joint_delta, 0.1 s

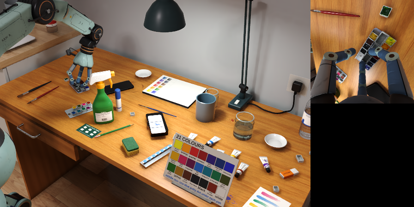R joints -5 63 59 10 73 22, 531 97 785, -38 15 -91, 85 -34 -41, 37, tips 0 -27 147, 23 13 146, -23 13 146. Torso joints 271. Base. Camera -443 -1009 1615, 68 47 -56, 56 -83 -1

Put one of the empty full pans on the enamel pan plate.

R506500511502493491501t500500500i500501500m500500500 B500500500
